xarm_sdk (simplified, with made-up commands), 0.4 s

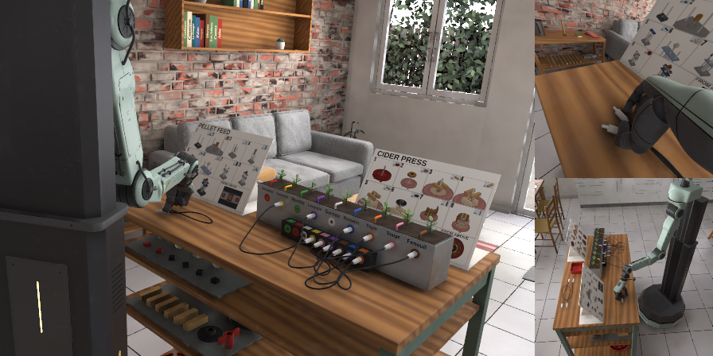R 641 84 858, -1 37 -93, 100 2 0, 10, tips 20 36 127, 24 78 131, 8 52 90, -13 48 79. Base. Camera -909 -567 1468, 94 18 -28, 20 -98 5
arm.set_servo_cartesian([641.2, 84.1, 857.9, -180.0, -21.5, 91.4])
arm.set_gripper_position(75)
arm.move_thumb(20.3, 35.9, 127.0)
arm.move_index(23.5, 77.9, 130.6)
arm.move_middle(8.3, 52.4, 89.9)
arm.move_ring(-13.4, 48.2, 79.5)
base.move(0.0, 0.0, 0.0)

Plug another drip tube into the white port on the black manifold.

arm.set_servo_cartesian([636.6, 88.3, 845.8, -179.9, -21.5, 91.3])
arm.set_gripper_position(55)
arm.move_thumb(22.3, 35.7, 128.9)
arm.move_index(23.5, 72.9, 130.5)
arm.move_middle(8.3, 52.5, 90.1)
arm.move_ring(-13.4, 48.3, 79.4)
